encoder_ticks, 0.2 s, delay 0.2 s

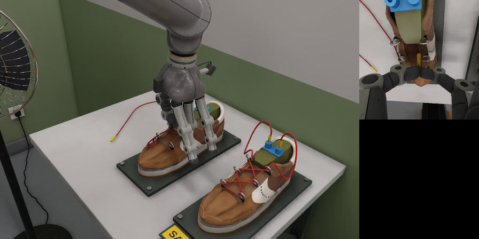R joints -1 31 -30 95 5 70 59, 603 -177 117, 5 10 -99, -44 -89 -11, 0, tips 0 -11 158, 30 111 168, 0 8 161, -30 117 164. Torso joints 684. Camera 36 -491 551, 74 40 -54, 48 -87 3
2036,2398,1711,3130,2108,2846,2718,0,0,-11,158,30,111,168,0,8,161,-30,117,164,684

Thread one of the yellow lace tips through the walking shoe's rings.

2043,2377,1705,3182,2136,2838,2735,0,0,-7,156,30,110,168,0,1,157,-30,111,168,684
